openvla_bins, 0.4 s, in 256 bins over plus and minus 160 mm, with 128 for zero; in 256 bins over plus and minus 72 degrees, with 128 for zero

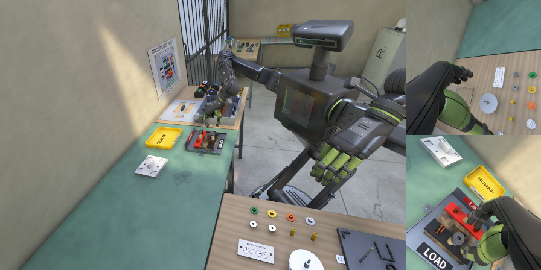R 52 -57 1029, 8 81 57, -99 2 12, 36, tips 15 21 124, 24 73 125, 6 72 125, -10 40 66, -21 39 59. L 327 78 475, 8 81 58, 93 -27 25, 96, tips 15 12 123, 21 -106 124, 4 -106 125, -13 -107 122, -28 -104 102. Base. Camera 1537, -8 -81 -58

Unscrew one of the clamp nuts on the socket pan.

131 142 137 133 183 166 97 128 128 128 128 128 128 128 128 128 128 128 128 128 128 128 128 128 128 128 128 128 255 128 128 128 128 128 128 128 128 128 128 128 128 128 128 128 128 128 128
